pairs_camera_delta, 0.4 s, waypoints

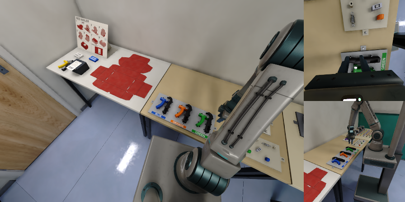R 433 110 721, 1 55 83, -46 74 -49, 32. Base. Camera 1563, 0 -55 -84

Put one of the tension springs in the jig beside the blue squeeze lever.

position x=+109 y=+59 z=-20 rotation rx=-0.1 ry=+0.1 rz=+0.5 | base forward=+0 left=+0 turn_left=+0.0
